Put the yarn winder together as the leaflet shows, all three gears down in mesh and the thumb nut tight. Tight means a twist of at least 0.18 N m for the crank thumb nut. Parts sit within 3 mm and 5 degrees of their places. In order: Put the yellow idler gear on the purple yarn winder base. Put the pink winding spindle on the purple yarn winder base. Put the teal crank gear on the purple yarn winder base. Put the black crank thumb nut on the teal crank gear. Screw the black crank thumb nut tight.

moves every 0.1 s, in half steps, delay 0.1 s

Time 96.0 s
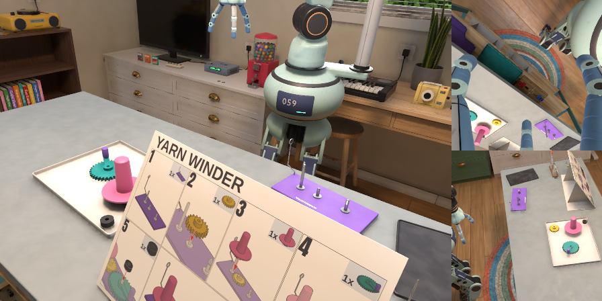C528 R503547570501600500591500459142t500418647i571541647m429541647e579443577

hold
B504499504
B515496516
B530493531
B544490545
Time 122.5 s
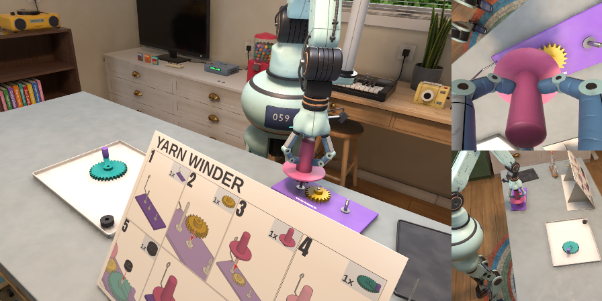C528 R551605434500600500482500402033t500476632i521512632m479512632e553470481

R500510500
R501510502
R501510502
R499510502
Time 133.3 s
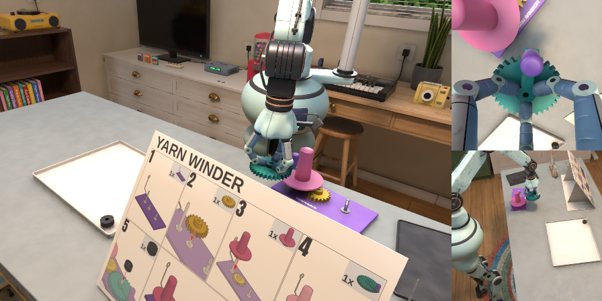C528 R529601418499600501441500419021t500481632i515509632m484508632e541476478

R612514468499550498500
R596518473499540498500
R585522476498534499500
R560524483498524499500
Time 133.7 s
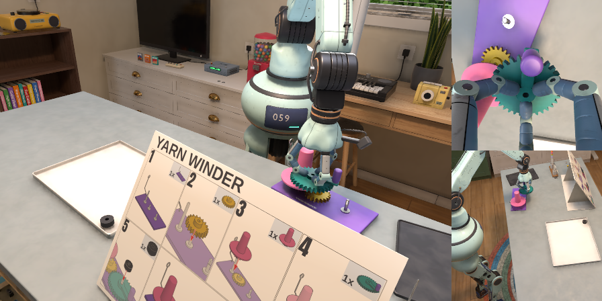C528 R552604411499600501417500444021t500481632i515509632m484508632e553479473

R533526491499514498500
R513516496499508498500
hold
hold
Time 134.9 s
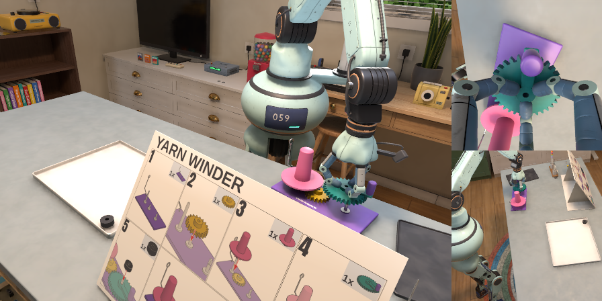C528 R571610410501600501417501445021t500481632i515509632m484508632e563484469

R509520502i492493494m511497494
R502512499500498500500
R500504500
hold
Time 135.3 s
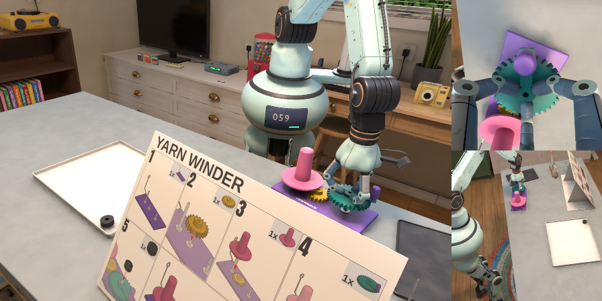C528 R573614410501600501418502443021t500481632i516507632m485510632e565487468

Ri490496494m510494494
hold
R500504500
R500508500
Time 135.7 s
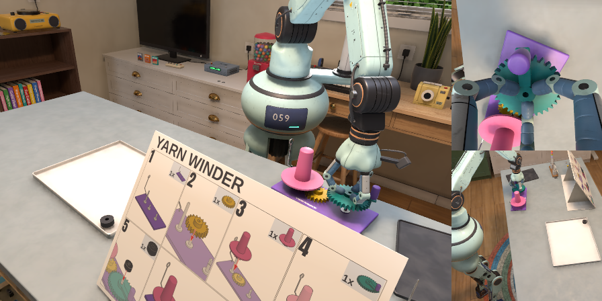C528 R573614410501600501418502443021t500481632i516507632m485510632e565487468

R500510500
R500510500
R500512500
R500512500i489496494m509493493
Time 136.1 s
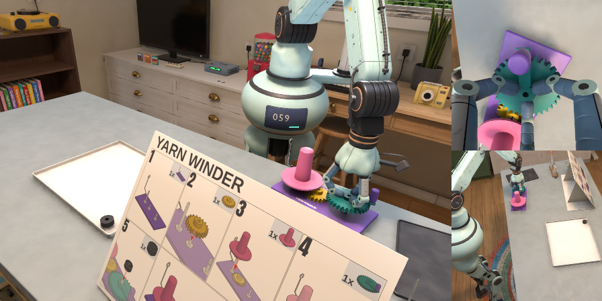C528 R573616410501600501418502443021t500481632i516507632m485510632e565489467

R500510500
R500510500
R500510500
R500510500500502500500
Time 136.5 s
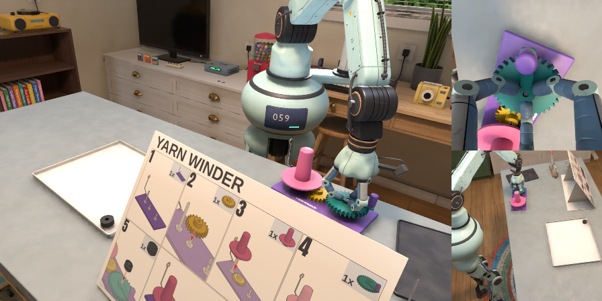C528 R573619410501600501418502443021t500481632i515509632m484509632e565490466

R498508501500510500500
R498504501500518500500
R501502502500520500500
R501502502500520500500
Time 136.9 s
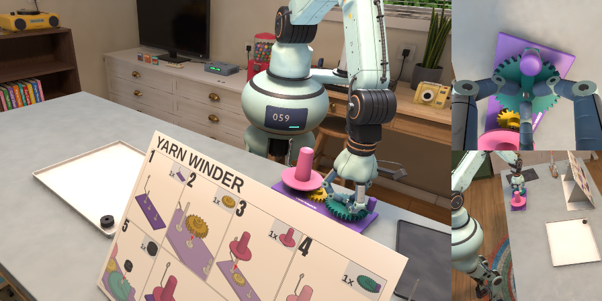C528 R573620410501600501413502450021t500481632i515509632m484508632e565491465

R499502502500522500500
R499502502500520500500
R500504500500512500500
R500508500
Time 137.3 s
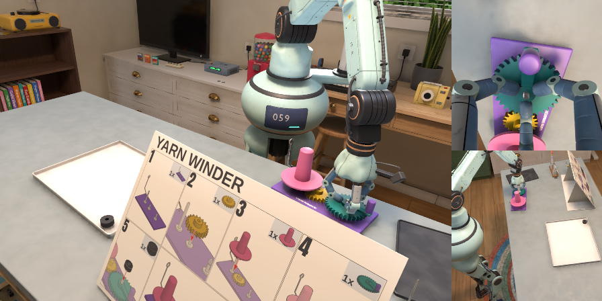C528 R573621410501600501407502464021t500481632i515509632m484508632e565492465

R500508500
R499508502
R499506502
Rt500506497i491494493m511496494
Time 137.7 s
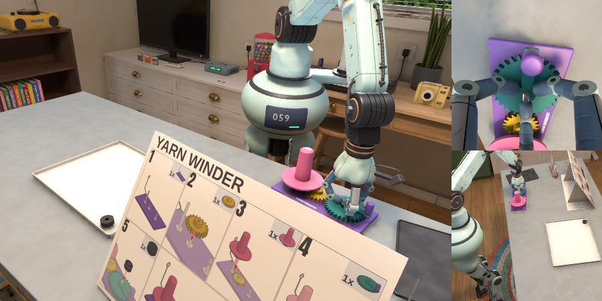C528 R573622410502600501407502464021t500481631i515509632m484508632e565493465

hold
hold
R500502500t500503498i495496497m505498497
Rt500499500i499500500m500499500
R500500500t500498500i501501500m498501500
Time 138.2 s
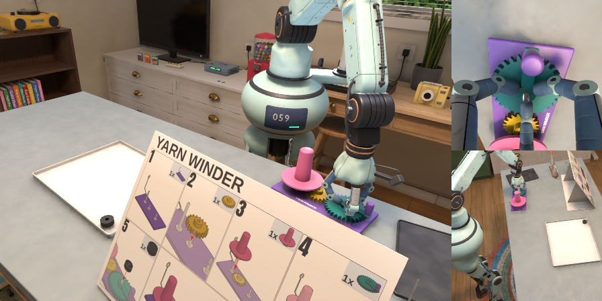C528 R573622410502600501407502464021t500480631i516509632m484509632e565493465

R500496500t500496500i503502500m496502500
R500486500t500491500i509505500m492505500
R500470500t500491501i510506500m492505500
R500452500t500495501i507504500
R500440500499500502500i502501500
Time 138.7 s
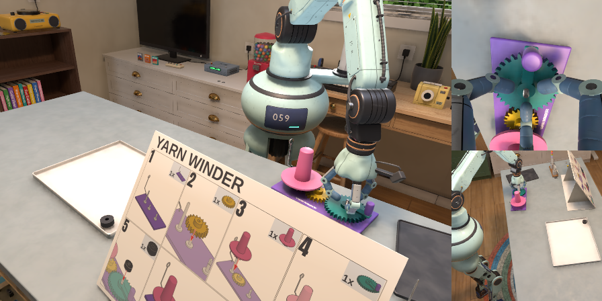C528 R573619410501600501407502464037t500472632i523513632m478512632e565490466

R501440502
R501448502
R499470498
R500492500
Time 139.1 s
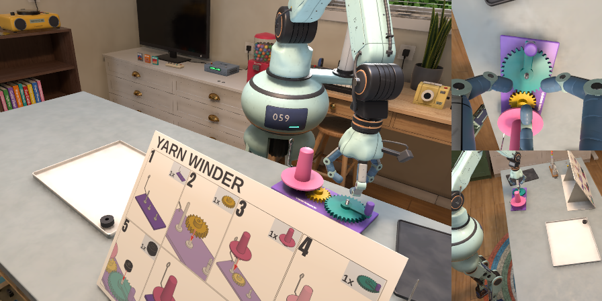C528 R573605410500600500407500464042t500471632i525514632m475514632e564482472

hold
hold
Rt500500501i501500501m500500501
Rt500494506i506503506m495503506
Rt500478514i520511514m481512514
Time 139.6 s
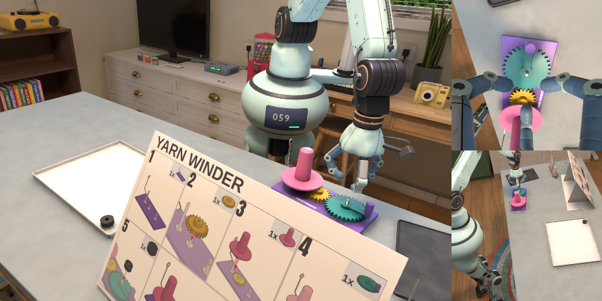C528 R573605411500600500407500464043t500471633i525514633m474514633e564482472

Rt500465515i531518515m469518515
Rt500457508i536521509m464521509
Rt500469501
Rt500481498i517510498m483510498
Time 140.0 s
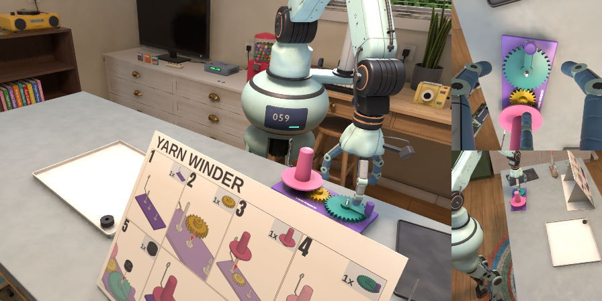C528 R573605411500600500407500464121t500431649i559534649m441534649e564482472

hold
hold
hold
R482498497t500505500i495497500m505497500
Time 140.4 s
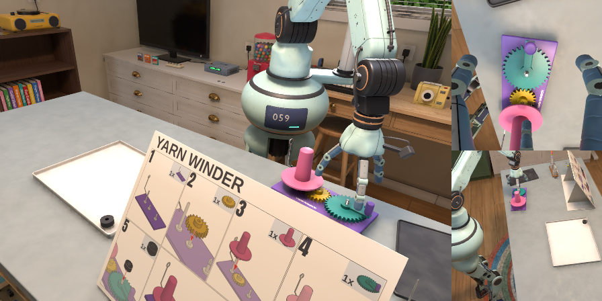C528 R573605411500600500407500464142t500418647i570540647m430541647e564482472

R462496496499502502500t500513500i490494500m510494500
R439494497i490494500m510494500
R419492500496502501500t500510499i491495499m509495499
R400492508494504502500t500506500i491495500m509495500
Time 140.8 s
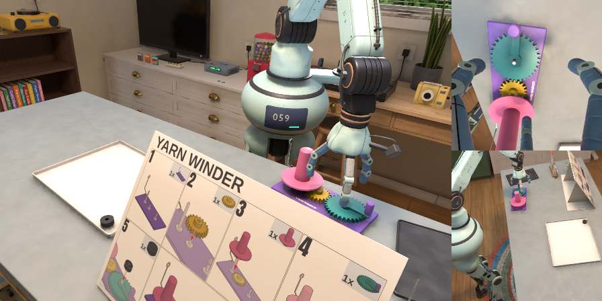C528 R563604410499600499406499465123t500430647i560535647m439535647e561481472

R388492515495504504500t500505500i490495500m510495500
R387492520495504504500t500505500i490494500m510494500
R386490524493506504500t500506500i490494500m510494500
R385492529493506504500t500507500i490494500m510494500
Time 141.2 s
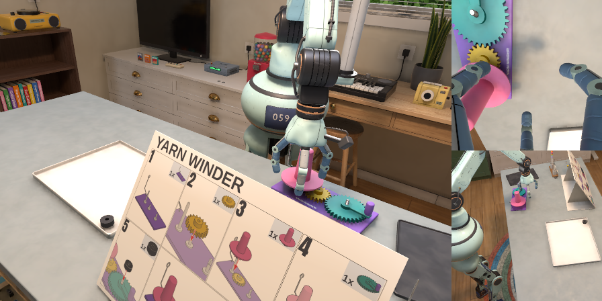C528 R539603413498600494405496469102t500437647i549528647m451529647e549477475

R388492530493506504500t500508500i490494500m510494500
R390494529493506504500t500509500i490494500m510494500
R387494526493506504500t500509500i490494500m510494500
R384494525493506504500t500509500i490494500m511494500
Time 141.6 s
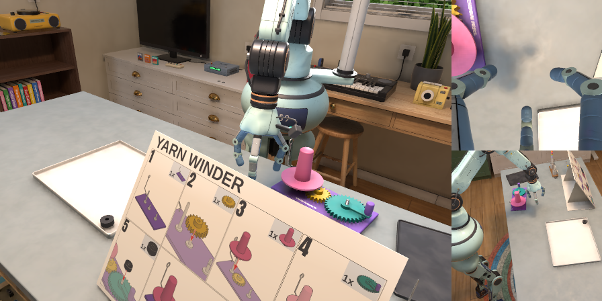C528 R514601420495599489404493473078t500447647i538522647m462522647e537474480

R388496522492506502500t500511500i495497500m505498500
R386498516492506502500t500512500i495497500m505497500
R384498508493506504500t500512500
R383498498493508504500t500502499i494497499m505497499
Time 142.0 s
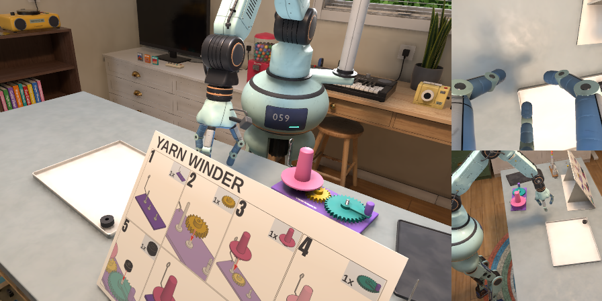C528 R488600424494598483403490478057t500460647i530517647m470518647e525475484

R388500486493506504500t500505498i490494497m510494497
R388502472491506505500t500503499i497499499m503498499
R391504460490506503500t500509499i494497498m506497498
R397508446492506502500t500501501i506503501m495503501
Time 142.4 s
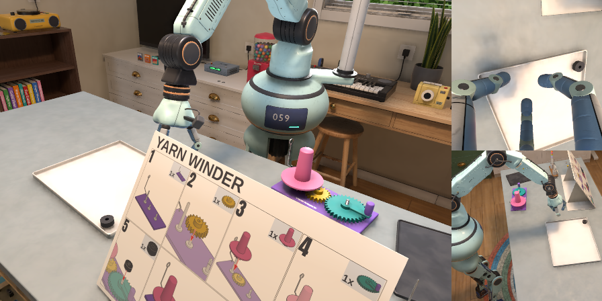C528 R463600419491597478402487483043t500466645i523514645m476513645e513482485

R406512433492506502500
R418516424492504502500m494503502
R427520419493504504500i503502501
R438526420493504504500
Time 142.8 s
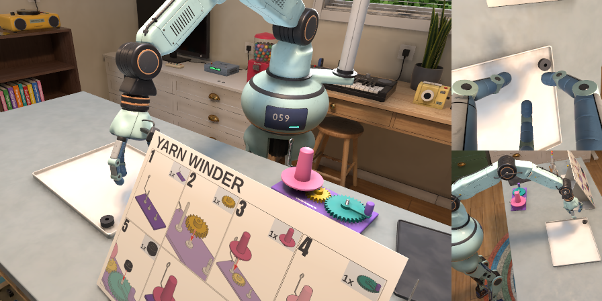C528 R443603405489596474402486488049t500467646i528516646m472516646e502500480

R453528430492504502500
R471532450
R485532471
R494522485
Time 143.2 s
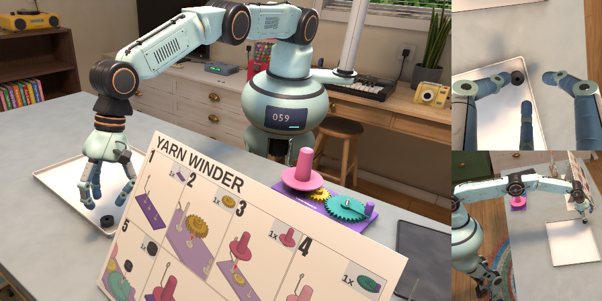C528 R434609392488595471402485490051t500467646i529517647m471516647e497528475

hold
hold
R501500498498500501500
hold
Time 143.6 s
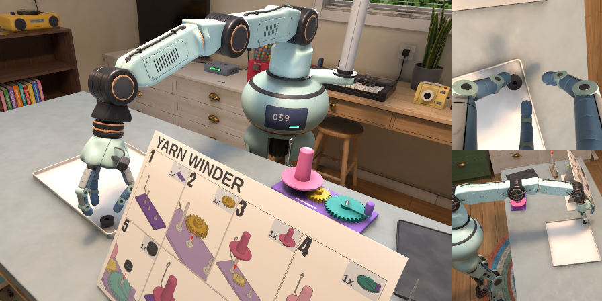C528 R433611391487595470402484491051t500467646i529517647m471516647e496536475

R500500500
hold
R500502500
R501512502498494501500
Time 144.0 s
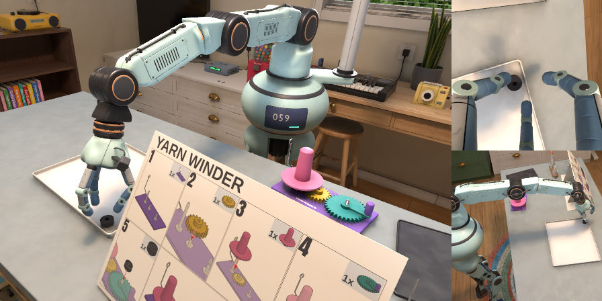C528 R433611391487595470402484491051t500467646i529517647m471516647e496535475

R501526502498488501500
R501534502498488501500
R502540501498492501500
R501534502
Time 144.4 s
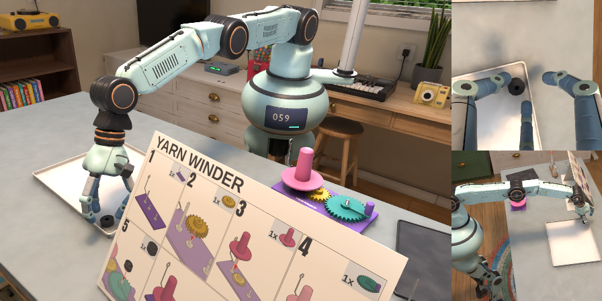C528 R434617391489594468403483484051t500467646i529517647m471516647e496537475

R500524500
R500514500
hold
hold
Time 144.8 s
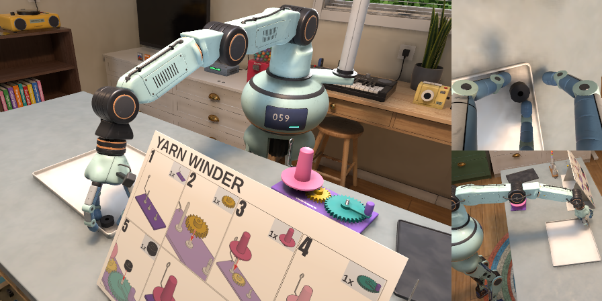C528 R434621391489594468403483483051t500467646i529517647m471516647e496542476

hold
Rt500504500i496498500m505498500
R500502500t500510500i491495500
Ri494497500m505497500
Rt500505500i496497500m505497500
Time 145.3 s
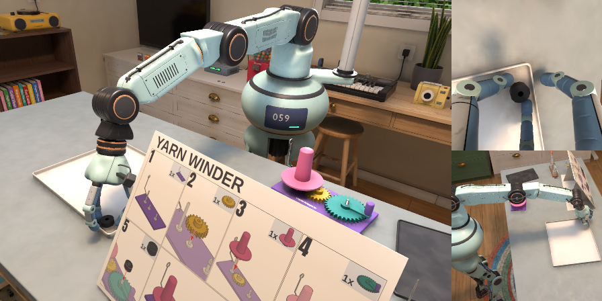C528 R434621391489594468403483483041t500473646i524514647m475515647e496542476

R504500505502500499500i499499500m501499500
R510500512504500499500t500503499i494497498m506497498
R515500516506500498500t500507497i490495496m509495496
R519500522508500498500t500509497i489494495m511493495
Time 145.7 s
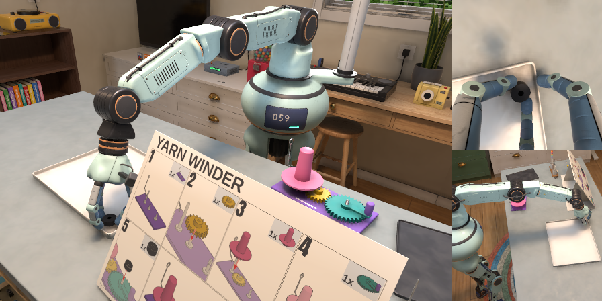C528 R435622393490595469403484483032t500476646i520512646m478513646e496538475

R520500526510500497500
R522500527510500497500m507492496
R523500529510500497500t500507498m507491497
R523500529510500497500i499499501m506491497
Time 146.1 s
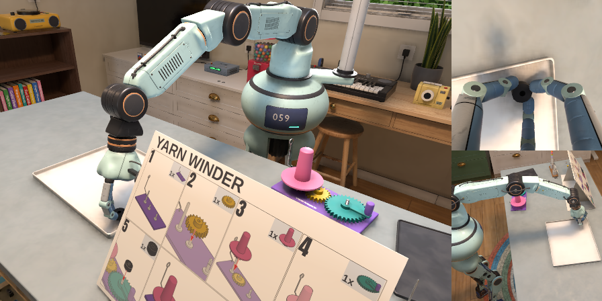C528 R440622399491596475403487482023t500478646i511507642m481514645e497528475

R522500527510500497500i500500501m505491497
R519500524509500495500t500505498i502501502m504491498
R516500518507500496500t500504498i504502501m502493498
R512502513506500498500t500502499i505503502m501494499
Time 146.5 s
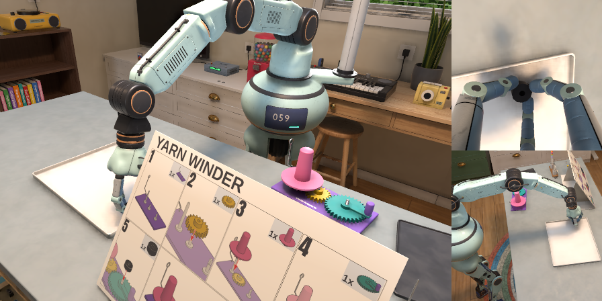C528 R444622404494598481402490481024t500478646i512507643m480513646e498521475

R506500507504500499500t500502499i505503502m500496499
R502500501m501496499
Rt500504499i499500500m504495498
Rt500506498i497498498m507494497
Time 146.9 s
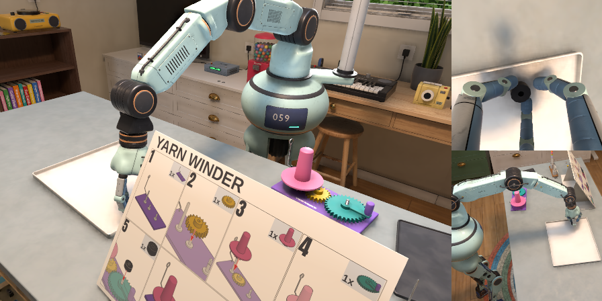C528 R446622406494598483402491481029t500477646i517510645m478512646e499520475

Rt500505499i497498499m506495498
Rt500501499i501500500m502498499
R500498500t500498500i503502501m498500500
Rt500496500i506503501m496501500
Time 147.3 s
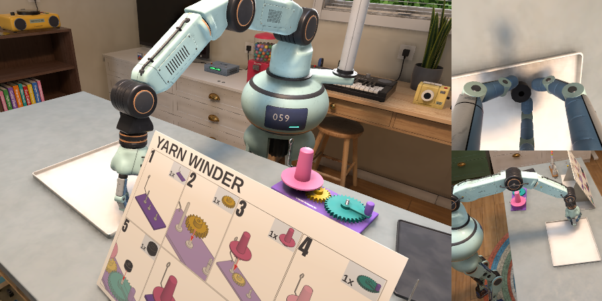C528 R446622406494598483402491481028t500477646i515508644m478513646e499520475

R500494500t500495500i506503501m495502500
R500484500
R500472500502500499500i505503501m499501500
R500462500513498496500t500499500i504503501
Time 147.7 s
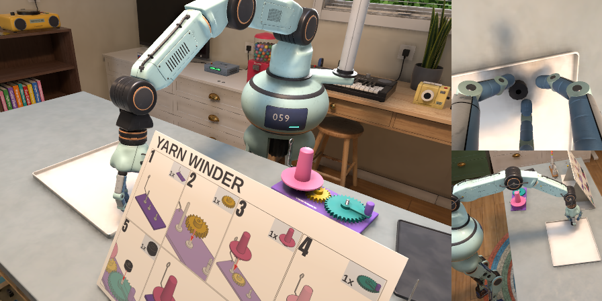C528 R446619406495598484402491481039t500472646i521512645m474515647e499519475

R501456502523498491500i504502501
R503466510523500491500i503502501
R504480515517500495500t500499500
R503494512
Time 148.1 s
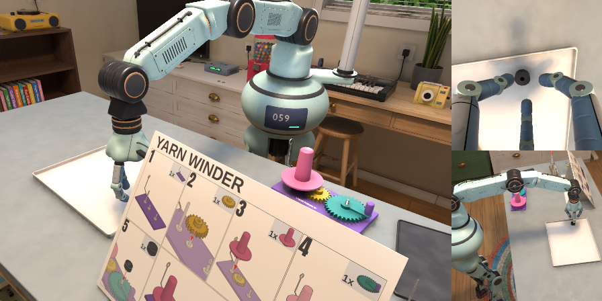C528 R446611408499600498402499479042t500471646i525514646m474515646e499524474

hold
R501500502502500499500
hold
hold
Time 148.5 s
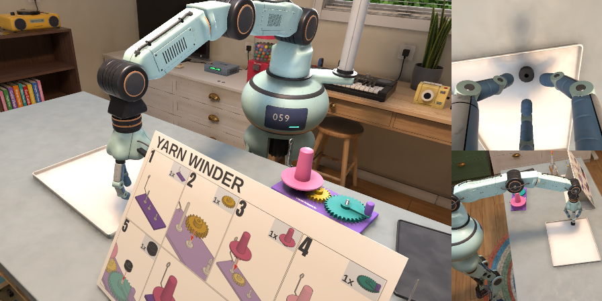C528 R447611409500600500402500479043t500471646i525515646m474515646e499525474

R500510500
R500520500
R501528502
R501534502
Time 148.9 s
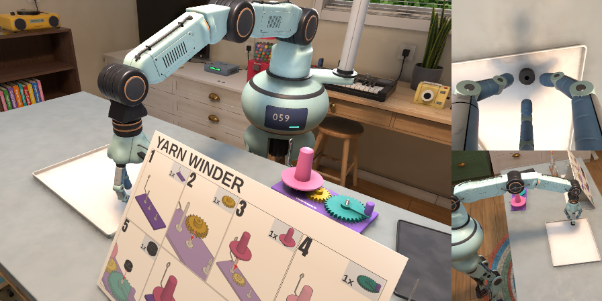C528 R447614409500600500402500479043t500470646i525515646m474515646e499526473

R501534502
R500530500
R499522498
R500516500
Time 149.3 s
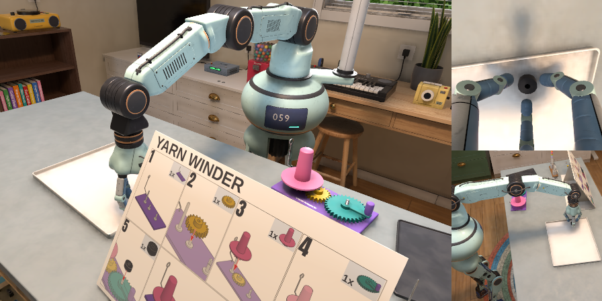C528 R447621409500600500402500479043t500470646i525515646m474515646e499531473

R500506500
hold
hold
Rt500504500i496498500m504498500
hold
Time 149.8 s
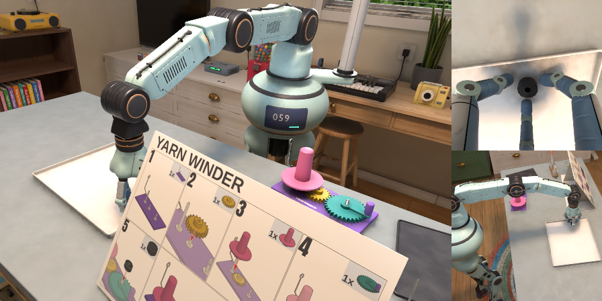C528 R447622409500600500402500479043t500471646i525515646m474515646e499533473

Rt500504500i496498500m504498500
Rt500504500i496497500m504498500
Rt500504500i496498500m504498500
Rt500504500i496498500m504498500
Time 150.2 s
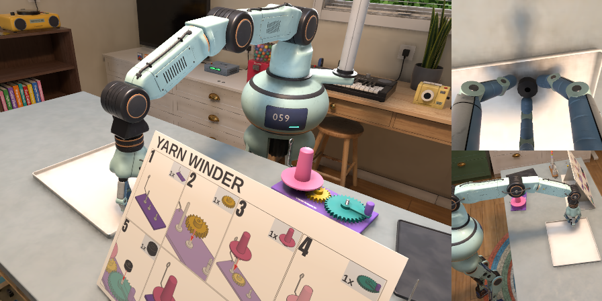C528 R447622409500600500402500479032t500476646i521512647m479512647e499533473

Rt500504500i496498500m504497500
Rt500504500i496497500m504497500
Rt500501500i498499499m502499499
Rt500505498i492496496m508496496
Rt500510495i486492492m514492492
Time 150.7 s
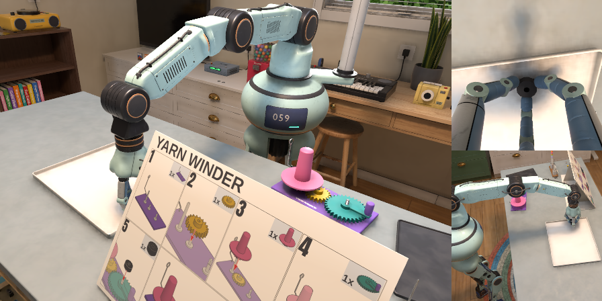C528 R447622409500600500402500479026t500479647i518510647m481511647e499532473

Rt500513494i483491491m517491491
hold
Ri485491492
hold
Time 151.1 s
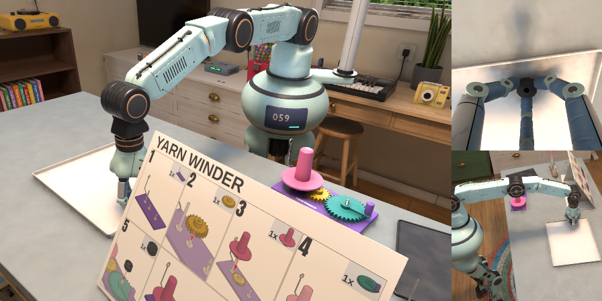C528 R447622409500600500402500479024t500480646i517510646m482510646e499533473

hold
R500482500500498500500
R504464501500492500500
R523448500500474500500
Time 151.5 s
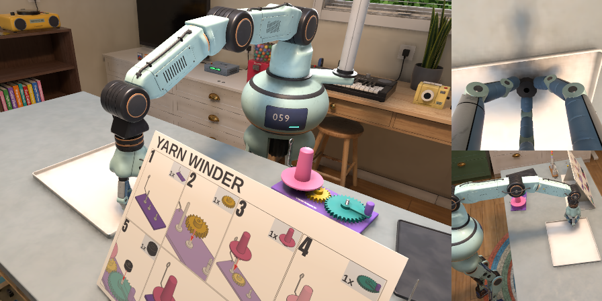C528 R447621409500600500402500479024t500480646i517510646m483510646e499531473

R546440499500452500500
R573442500500430500500
R594448502502414499500
R601458503502408499500
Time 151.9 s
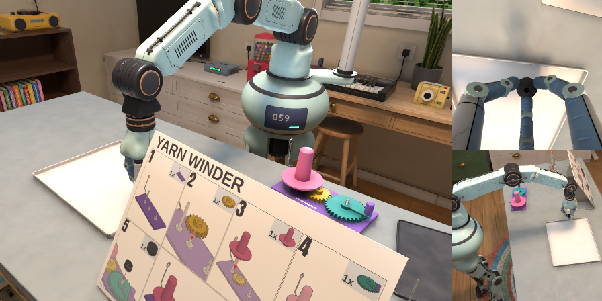C528 R456609409500600500415499447024t500480646i517510646m483510646e504512473

R599468503502408499500
R596476502502406499500
R590480501502406499500
R587484500502406499500
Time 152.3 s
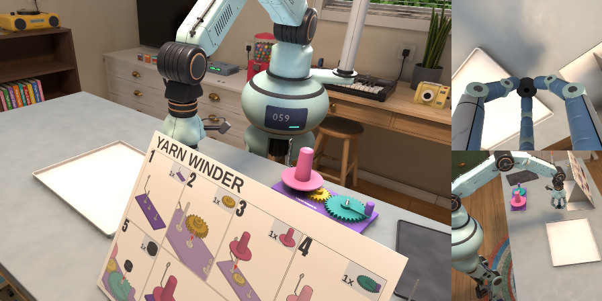C528 R478601410499600500470500405024t500480646i517510646m483510646e516494474

R587486500502404499500
R585488501501406498500
R584490501499408498500
R584492503500408500500
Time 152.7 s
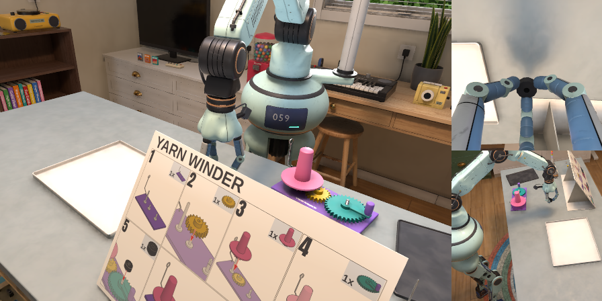C528 R497598410500600500541500409024t500480646i517510646m483510646e526486474

R584492503500404500500
R584494501502406499500
R585494501502406499500
R585496501500406500500
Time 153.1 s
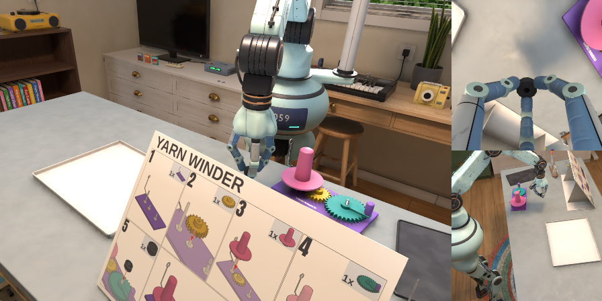C528 R516597410500600500591500458024t500480646i517510646m483510646e536480475

R586498503500406500500
R590498501500406500500
R592500501500404500500
R596504502502404499500
